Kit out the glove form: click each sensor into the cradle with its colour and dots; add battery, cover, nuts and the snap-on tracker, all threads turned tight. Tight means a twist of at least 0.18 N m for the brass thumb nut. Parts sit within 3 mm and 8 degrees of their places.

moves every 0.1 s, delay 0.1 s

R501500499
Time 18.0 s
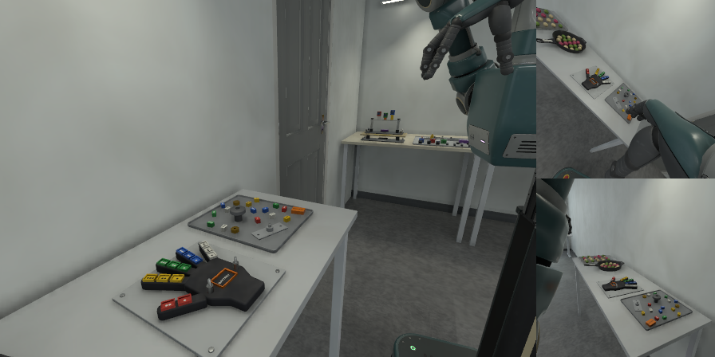C518 R588493377500600501406500535096t515488623i521606624m504606625r487607622l472604602e614436451

Rm500498500
Ri498500500m500481499r500489501l500498501
R502500500i496500500m500456485r500458494l502476507
Ri495500500m502444462r502436467l506446496
Rm502457456r503448447l507438468
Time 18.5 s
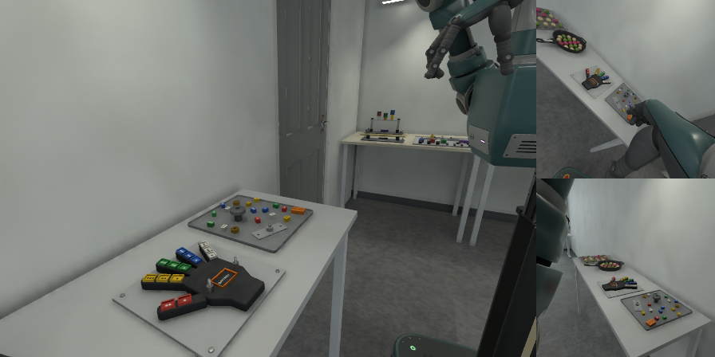C518 R588493376501600501406500535087t515488623i518605624m504574618r487579621l473591608e614436451

Ri498500500m502481468r502477454l504461454
Rr501496475l502488462
Rm500499494r500500493l500501483
Rm500500495r500500498
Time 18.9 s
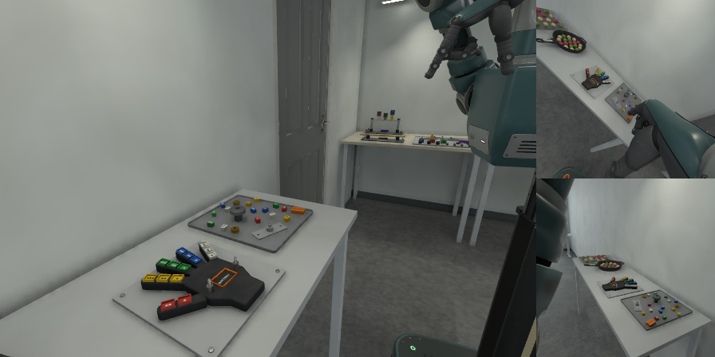C518 R588493377501600501406500535072t515488623i516605624m506544579r490540569l478539563e614436451

Rr500500498 B501502501
Rl501500499 B505509505
B510518510
B516527516
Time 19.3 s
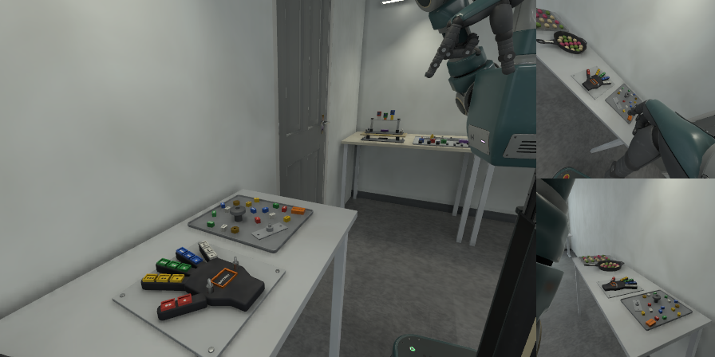C518 R588493375500600500406500534072t515488623i516605624m506544574r490540566l479539560e612436450

B520535520
B524543524
B526549527
B529554530
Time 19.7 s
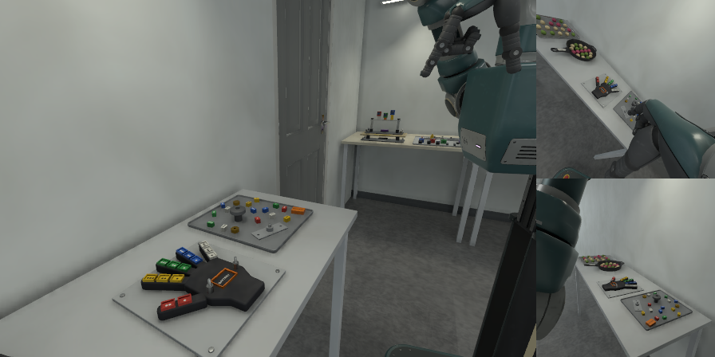C518 R576493358500600500404500528072t515488623i516605624m506544574r490540566l479539560e598436436

B531557532
B532559534
B532560534
B532560534
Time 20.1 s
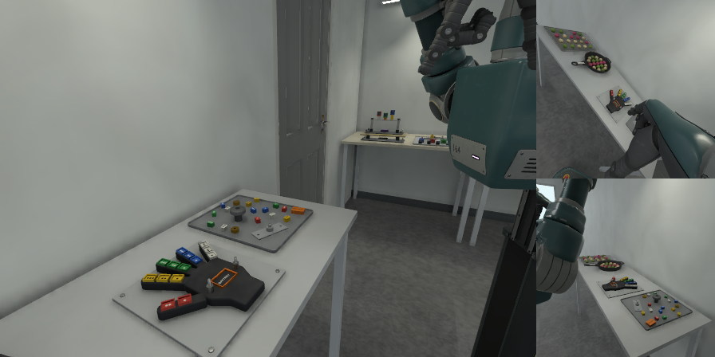C518 R560493331501600501402500518072t515488623i516605624m506544574r490540566l479539560e575436412

B531558533
B529555532
B527550529
B525544525
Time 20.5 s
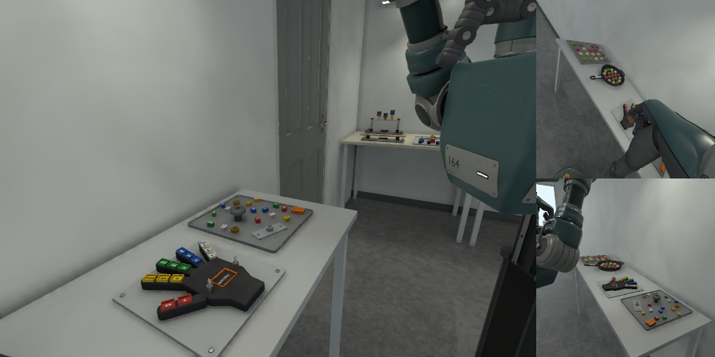C518 R548493302501600501400500509072t515488623i516605624m506544574r490540566l479539560e555436384

B521538521
B517531517
B513522513
B508513508
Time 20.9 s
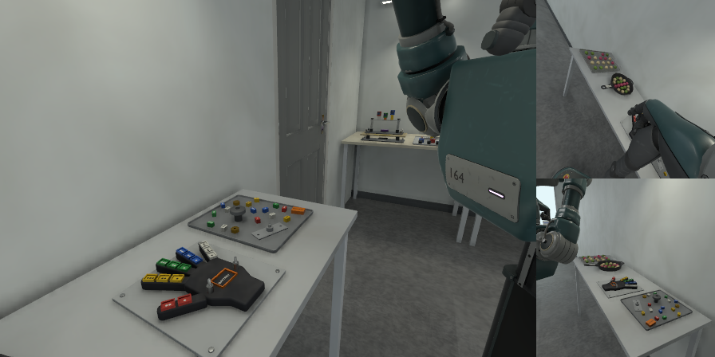C518 R542493285501600501400500503072t515488623i516605624m506544574r490540566l479539560e542436364

hold
hold
hold
hold
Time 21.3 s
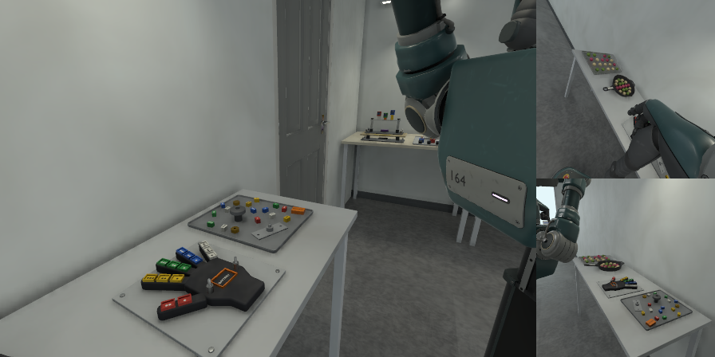C518 R541493282500600501400500502072t515488623i516605624m506544574r490540566l479539560e540435360

hold
hold
hold
hold
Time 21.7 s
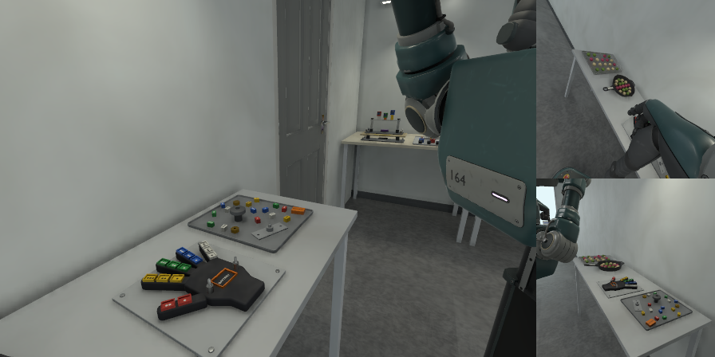C518 R540493281500600501400500502072t515488623i516605624m506544574r490540566l479539560e540436360

R501500502
R499504509500498500500t500506501i499495501e502496511
R495510519500495500500t500511501i499489501e499495523
R490516533500490501500t500512501i500489501e479507536
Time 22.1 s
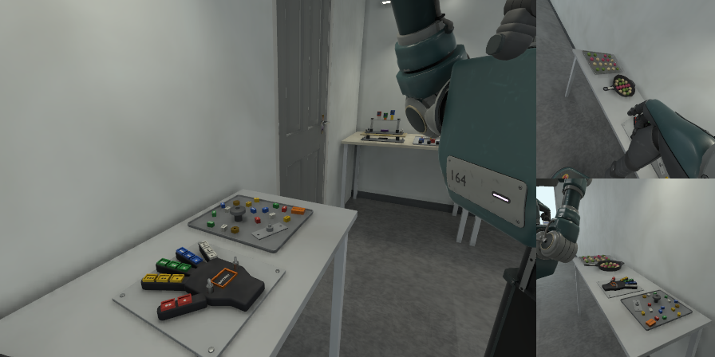C518 R540494283501600501400501500070t515489623i515604624m506544574r490540566l479539560e540435362

R486521544500485501500t500513500i500488500e465518548
R483525551500480500500t500513500i500487500
R482527554500475501500t500513500i500487500
R483528555500469501500t500514500i500487500
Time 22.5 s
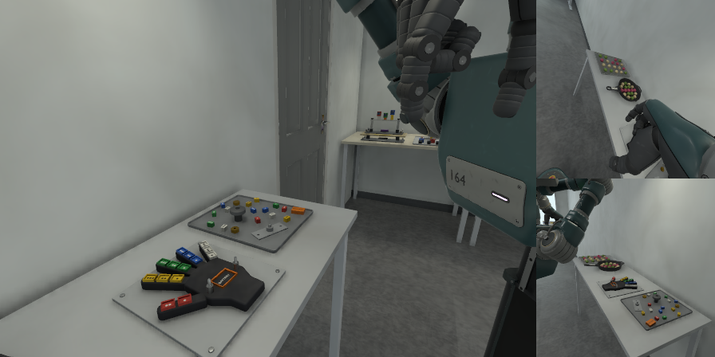C518 R533504303500600500403500474043t515507624i515586625m506544574r490540566l479539560e528441382

R484528555500465501500t500512500i500488500
R484527553500464501500t500510500i500488500
R484526550500464501500t500508500i500488500e512577588
R485524546500466502500t500508500i500495500e528573577
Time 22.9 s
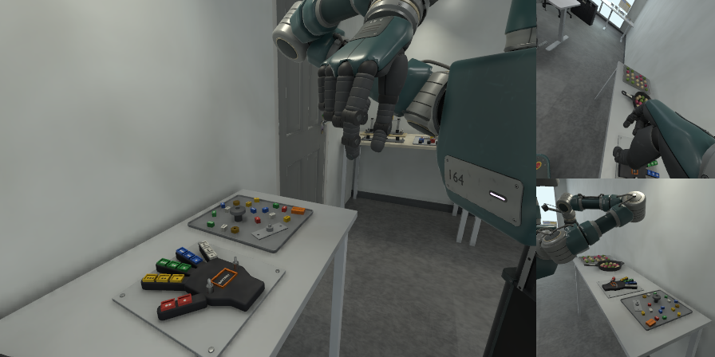C518 R525516326499600499429499430021t515521624i515571625m506544574r490540566l479539560e519467420

R486522544500467502500t500504500i500495500e539565563
R486522543501468501500t500503500e541559549
R485522543501468501500
R485522543500467501500t501514496i502487496m500500498r500500498l500500498
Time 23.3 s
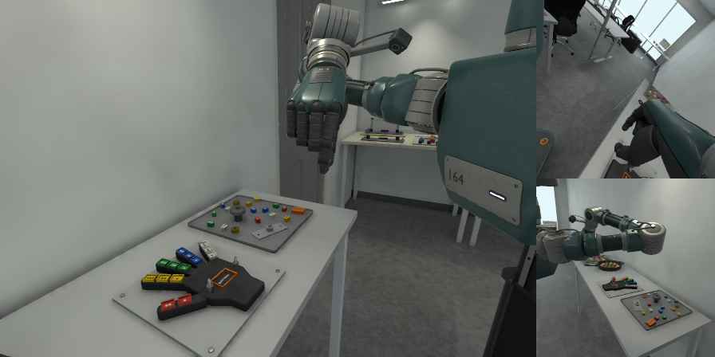C518 R519526346499600498470498405013t515526624i515565625m506544574r490540566l479539560e533495448

R485523545500466501500t500503500i500499500m501500500r500501500l500500499
R484524547500464501500t500509498i501491498m500500499r500500499l500500499
R483525549500462500500t499495502i498506502m500500501r500500501l500500501
R482526552500461500500i499504501
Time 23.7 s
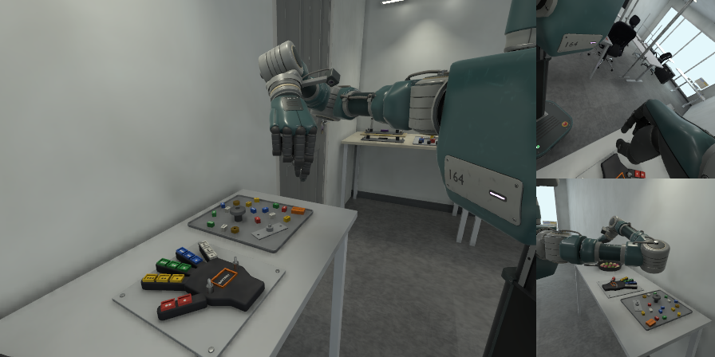C518 R512536366500600496520496402002t515534623i516558624m506544573r490540565l479539559e546508456

R482527553501460500500
R482527554501459501500e490509495
R482527553501459500500e486507493
R482527553501459500500i500501500e483505491
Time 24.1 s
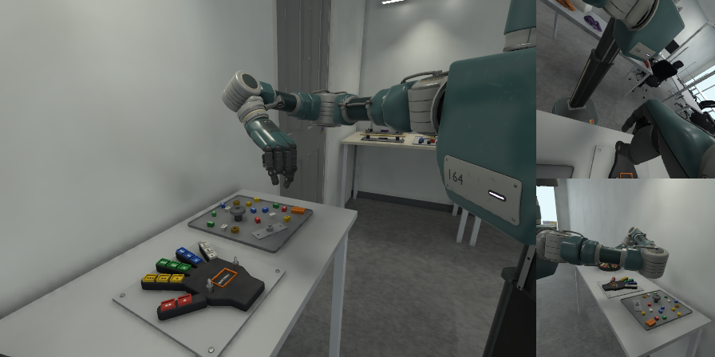C518 R504548390503600495571494430009t515530625i515563625m506544574r490540566l479539560e545514456

R483524548502463500500e484497492
R486520541502469500500e488482495
R487518536502474501500e489472496
R486519540502475501500
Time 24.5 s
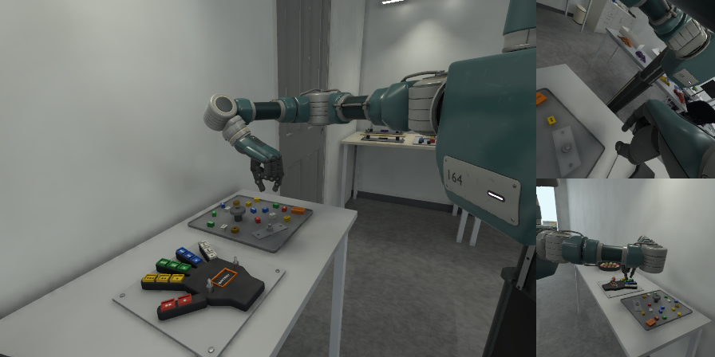C518 R497559410507600497596493472009t515529625i515564625m506544574r490540566l479539560e540512453

R483523547502475501500
R482525550501478500500e490487493
R483524549502482500500e491495494
R487521539502487501500e492502495
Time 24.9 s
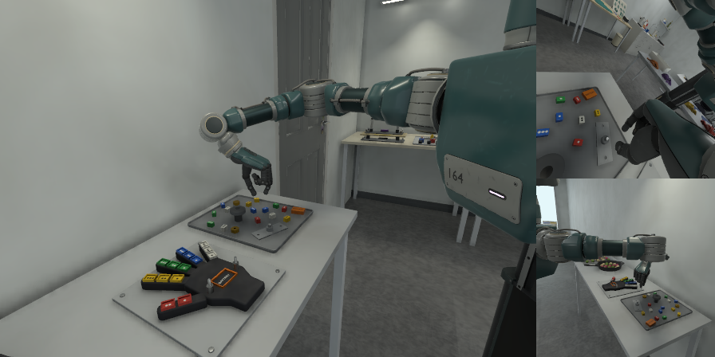C518 R490569430508600498600492504009t515529625i515564625m506544574r490540566l479539560e536504451

R492519525502492501500
R494511512
hold
hold
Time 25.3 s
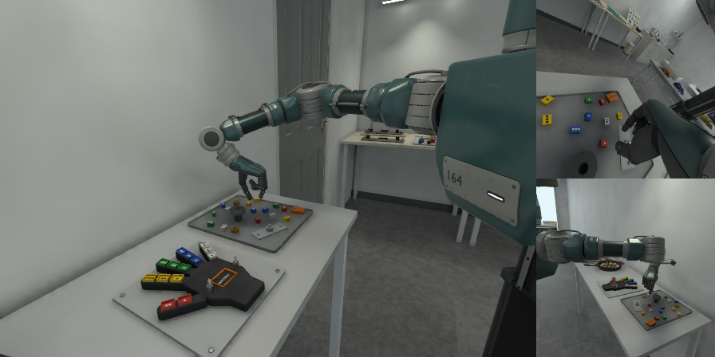C518 R486576440508600500599492514009t515529625i515564625m506544574r490540566l479539560e534506449

hold
R501499499
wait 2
R502499498
hold
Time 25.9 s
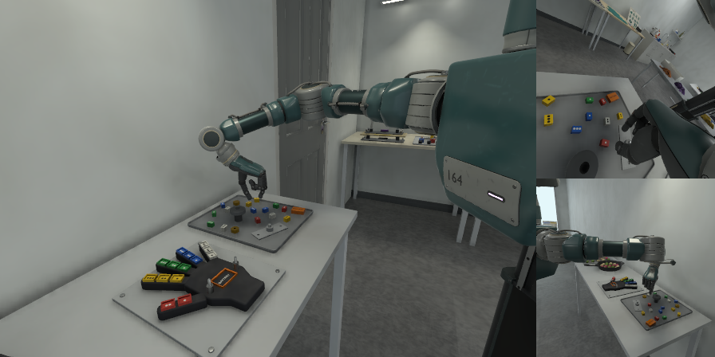C518 R486576440507600501599493514009t515529625i515564625m506544574r490540566l479539560e534506449

hold
R501500499
R501508499
R502518499500499500500
R503528499
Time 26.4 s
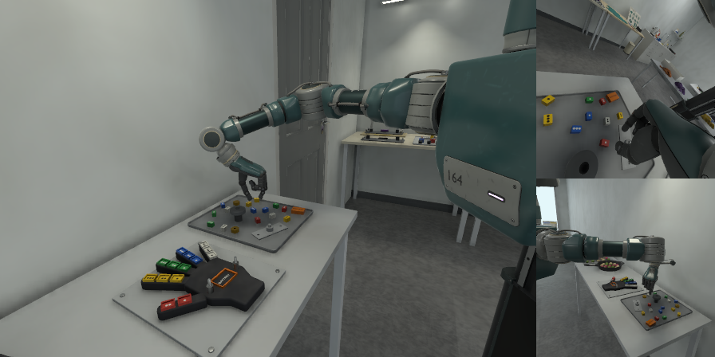C518 R486577440507600501599493514009t515529625i515564625m506544574r490540566l479539560e534506449

R502534500501500499500
R502532500501500499500e495526495
R502524499e504535499
R503514500e506531500
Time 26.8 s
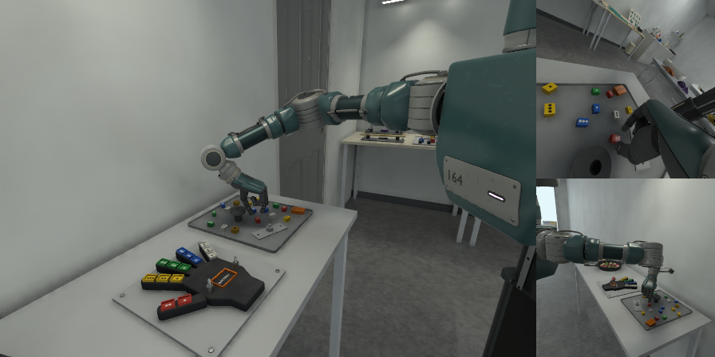C518 R487591440508600501599492515009t515529625i515564625m506544574r490540566l479539560e532514448

R502506500e504521499
R501501499
hold
hold
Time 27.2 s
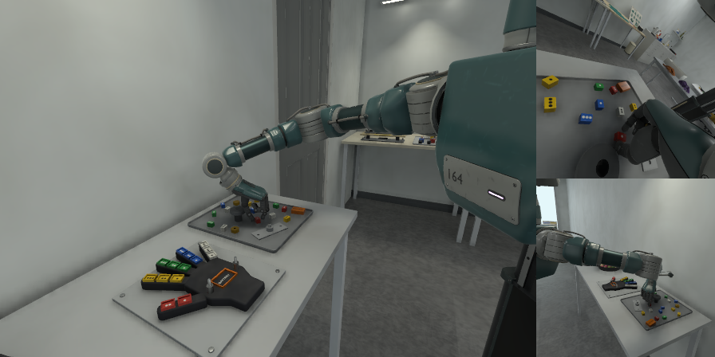C518 R487595440508600501599492515009t515529625i515564625m506544574r490540566l479539560e534523448

Rt500506500i500496500
hold
Rt500506500i500495500
hold
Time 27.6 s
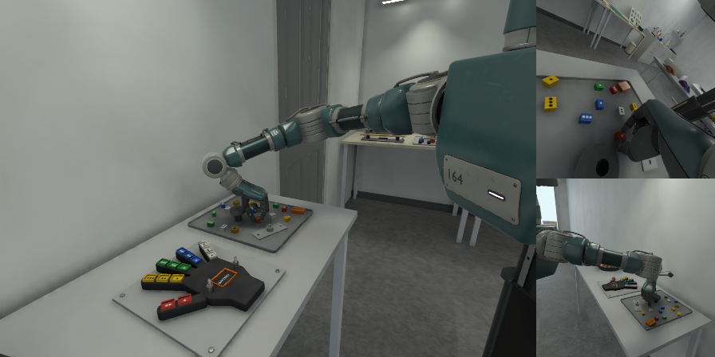C518 R487595440508600501599492515004t515533625i515561626m506544574r490540566l479539560e534523448

R501500499t501505498i501496498
Rt501509497i502492497m500500497r500500497l500500498
Rt501511496i502490496l501500497
Ri501491497m500500497r500500497
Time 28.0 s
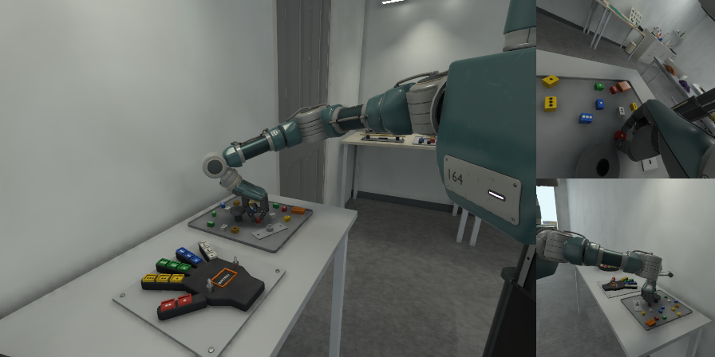C518 R487595440508600501599492515002t515535624i516560625m506544573r490540565l478539559e534523448

Rt501509497m500500497r500500497l501501497
Rm500500497r500500497
Rt500509497m500500497l500500498
Rm500500497r500500497l500500498
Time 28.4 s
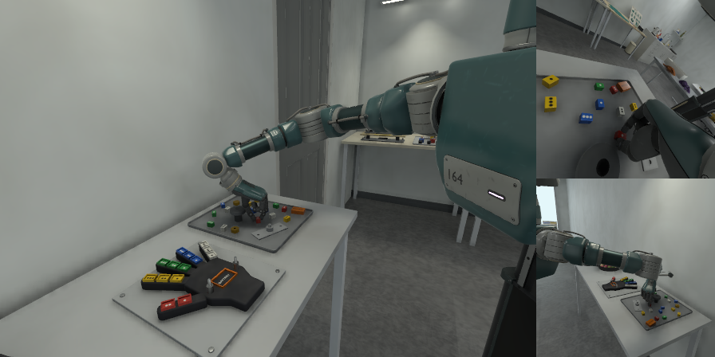C518 R487595440508600501599492515002t515535624i516560625m506544569r490540561l479540555e534523448

hold
R501493499m500500497r500501497l500501498
R501483498e499489502
R498473489500504500500m500500497l500501498e497481501
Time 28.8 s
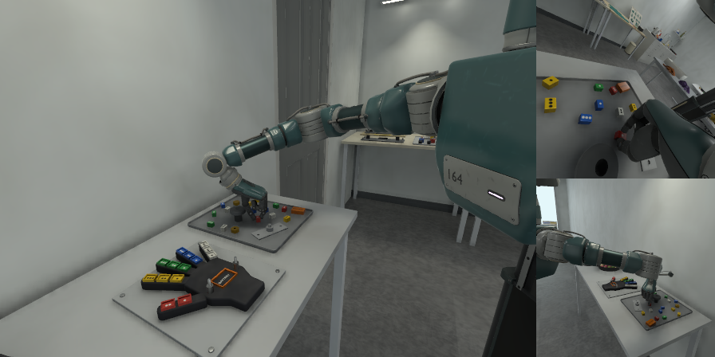C518 R487593440508600501599492515002t515535624i516560625m507544566r490540558l478541553e534523448

R492466475500510500500e491481496
R486470460500517500500m500501498r500501499e482483489
R482482448500524500500e478491484
R479493441500529500500e477501481
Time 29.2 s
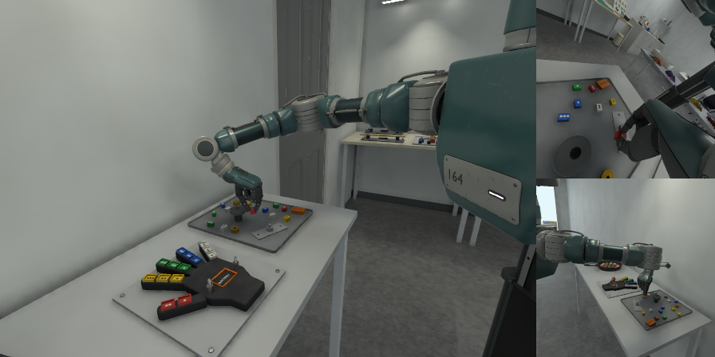C518 R483581428508600500600492496002t515535624i516560625m507545563r490541557l478541551e530515446

R479498438500532500500r499501499e481508482
R479499438500533501500e484508484
R480499438499533501500e486506486
R479499438499533501500
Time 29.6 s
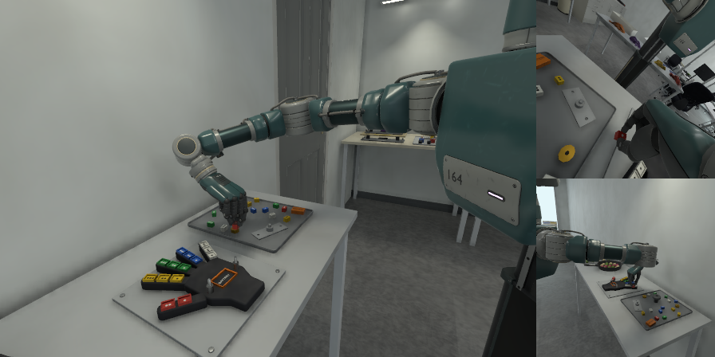C518 R475580405507600498590493457002t515535624i516560625m507545563r490542556l478541551e521516439

R479500438500534501500
R479500438500534501500
R479500438499533501500
R479501440499530501500
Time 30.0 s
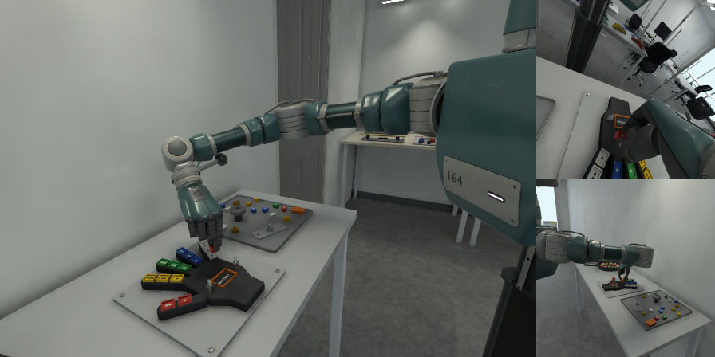C518 R466580378505600496559494419002t515535624i516560625m507545563r490542556l478541551e517518434

R480502443499525501500
R484505453499518501500e489504483
R490508467500510501500
R495508483500505501500
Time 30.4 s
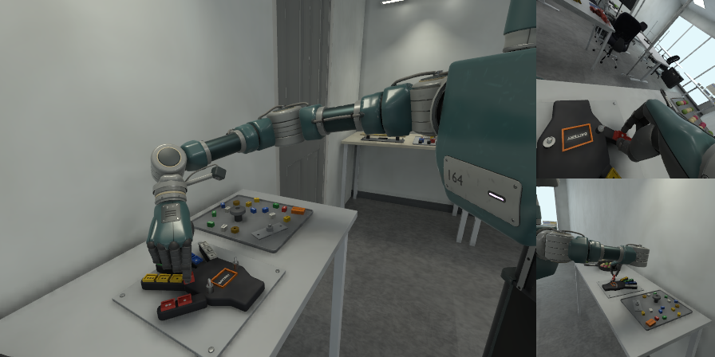C518 R457581355504600494526493404002t515535624i516560625m507545563r490542556l478541551e512521426

R499506493
hold
hold
R501499499500500501500
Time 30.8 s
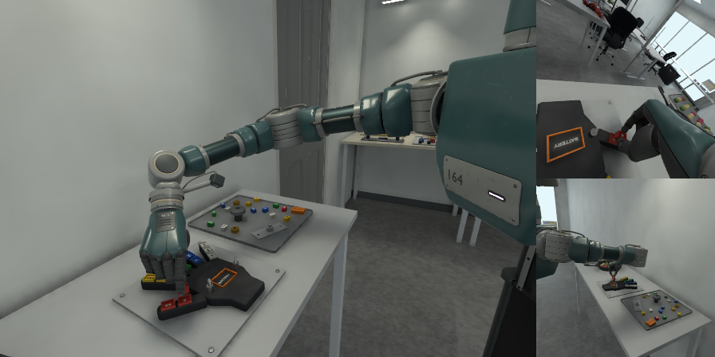C518 R456584350503600494522493403002t515535624i516560625m507545563r490542556l478541551e510522424

hold
hold
R501503498500497500500
R501507497500494500500
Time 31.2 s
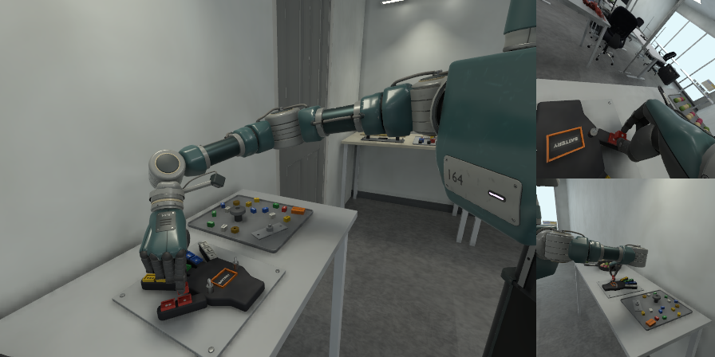C518 R456584350502600494522493403002t515535624i516560625m507545563r490542556l478541551e511522424

R501509497
R501508498
R501507500
R501506500
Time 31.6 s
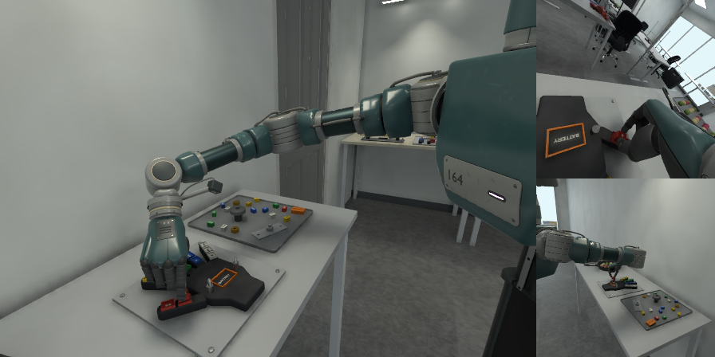C518 R456587350503600494527493404002t515535624i516560625m507545563r490542556l478541551e510524422

R501504499
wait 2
Rt501517494i503483494m500500501r500501501
R501503499t502528488i505472487
R502505500t503532485i506468484
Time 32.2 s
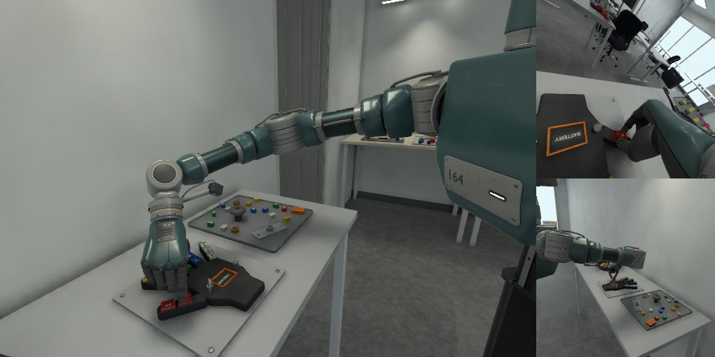C518 R456588350503600494527493404001t515536624i516559625m507545563r490542557l478541551e510525421

R502508500r500500499
R502510500m500500499
R502513501t504531485
R502515501
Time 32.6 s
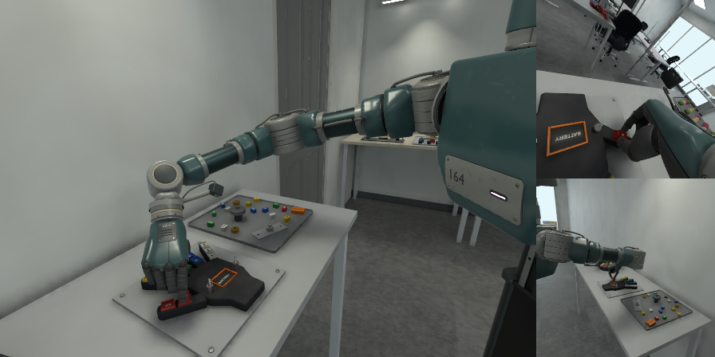C518 R456589350502600493527493404000t515537624i517559625m507545563r490543556l478541551e510525421

R503518501
R503519502
R503521502
hold
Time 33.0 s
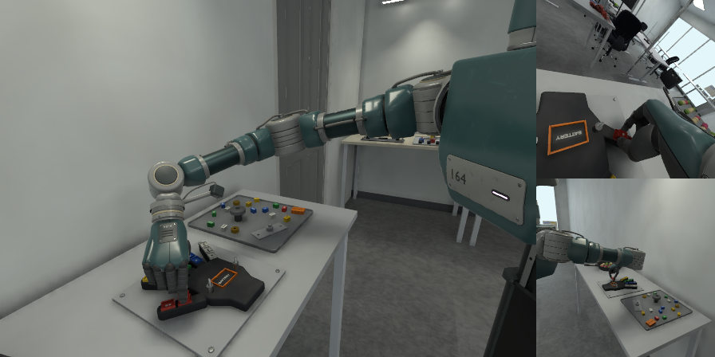C518 R456589350502600492527492404000t515538623i516559625m507545563r490543556l478541551e510526421

R503519501
R502514500e500502499
R502509499t503524490i504475489e499499499
R502505499t501508497i501491497
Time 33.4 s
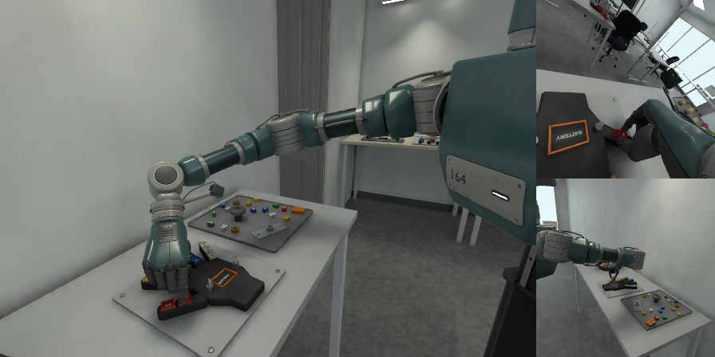C518 R456589350502600493527492404000t515538623i516560625m507545563r490543556l478541551e510526421

R501502498t500500499i500501500
R501501498t500499500i500501500
Rt500499500i500502500
Rt500499500i500502500
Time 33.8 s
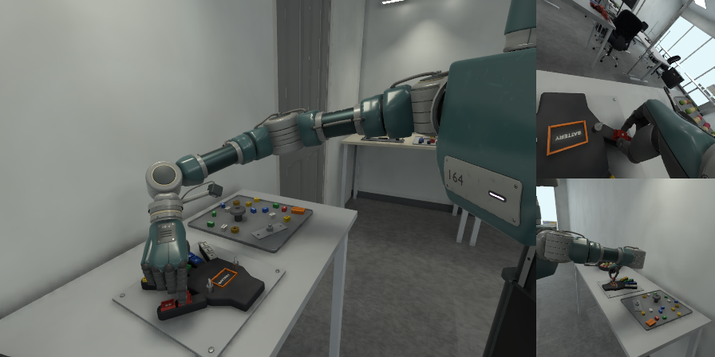C518 R456589350503600494527493404003t515535623i516561625m507545563r490543556l478541551e509525421

Rt500499500i500502500
hold
Ri500499500
R502495500
R502486501t500500499
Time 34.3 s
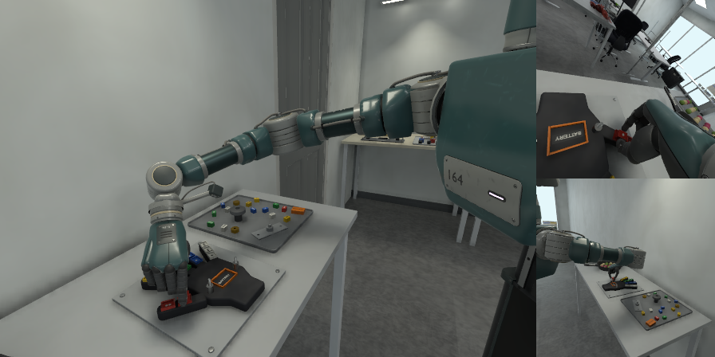C518 R456589350503600494527493404006t515533624i516563625m507545563r490543556l478541551e510525421

R504480510500503500500
R507480525500507500500t500498500i500501500m500500502r500499504l500499503
R510485539500513500500t500497501i499501500m500499507e526489537
R512491547500519500500t500497501i499502500m500499505r500497505l501497504e534490542
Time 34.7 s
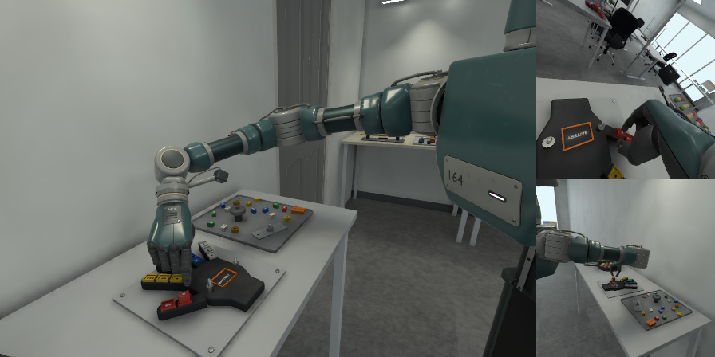C518 R457582357502600494520493402006t515533623i516563625m507545564r490542558l478541553e513522428

R514496551500524500500t500497501m500499507r500499505l501499505e542491544
R514500552500530500500m500500505r500499505e549492543
R514500551500535500500m499500505r500501503e552490539
R514500551500537500500r500500502l500500502
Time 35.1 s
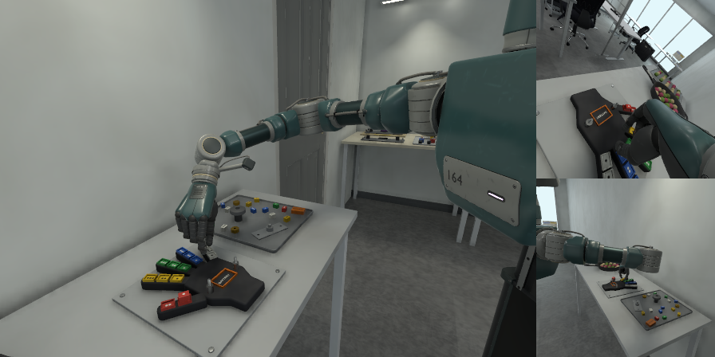C518 R462580380499600493480493402009t515530624i515565625m507544572r490540564l479539558e531517447

R514499551500538501500
R513499551500539501500m500500501
R513499551500540500500
R514500551500540500500
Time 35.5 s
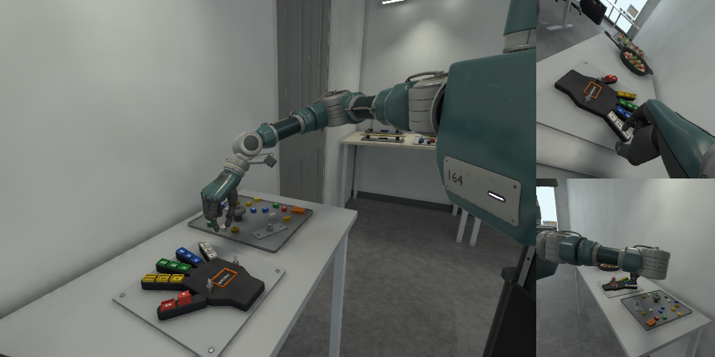C518 R468580403495600495430493429010t515529624i515565625m506543574r490540566l478539559e554513459

R514500551500540500500
R513500551500540500500
R513500551500540500500
R513500551500540500500
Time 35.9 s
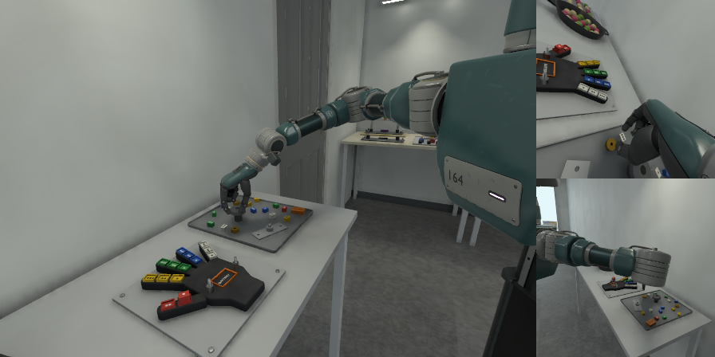C518 R473581426493600499402493480010t515529624i515565625m506543574r490540566l478539559e571510463

R513499551500540500500
R513499551500540500500
R512499551501540500500
R512500552501539499500
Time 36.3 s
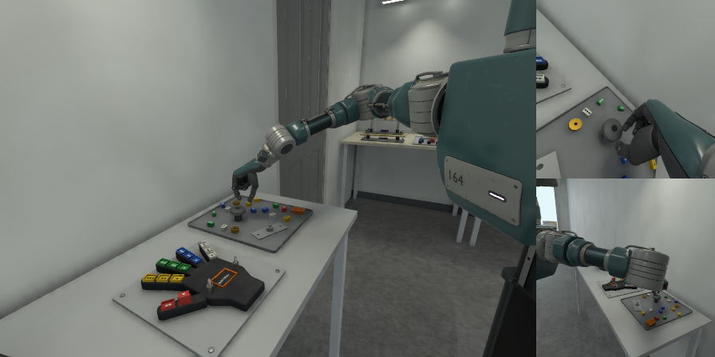C518 R477581446493600502405493531010t515529624i515565625m506543574r490540566l478539559e580509464

R512501552500536499500
R513503552500532499500
R512508547501526499500
R510515539501520500500
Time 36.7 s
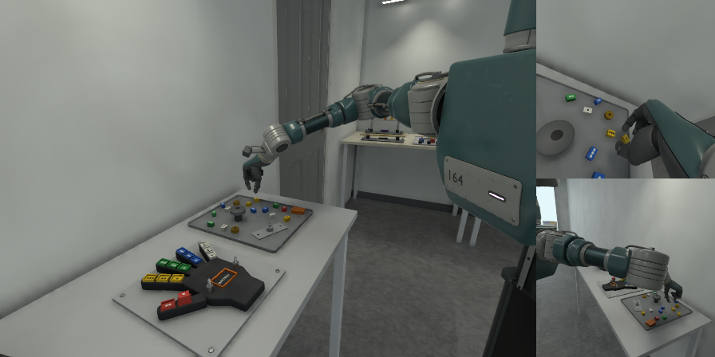C518 R483582471496600505438493578010t515529624i515565625m506543574r490540566l478539559e580509464

R507520527500513500500
R504520514500508500500
R502515504
hold
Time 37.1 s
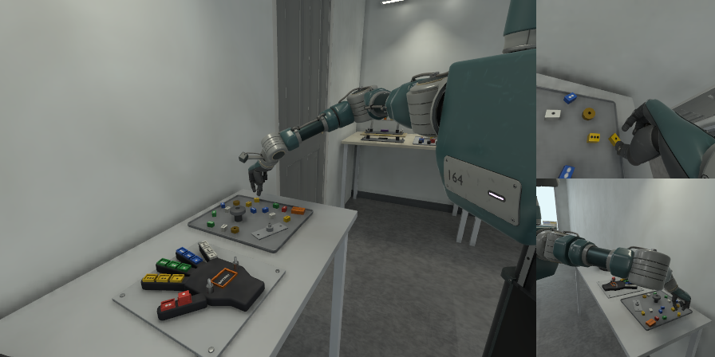C518 R485590482497600506453494588010t515529624i515565625m506543574r490540566l478539559e577510464

hold
hold
hold
R500507499500501500500
R499514499500502500500
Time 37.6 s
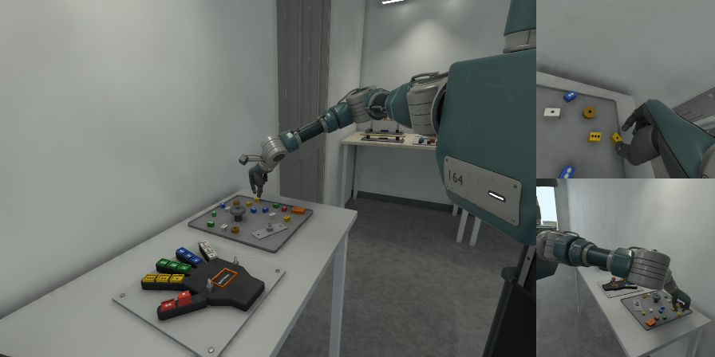C518 R485591482497600506453493588010t515529624i515565625m506543574r490540566l478539559e576510464

R499513499500502500500
R500506499
hold
hold
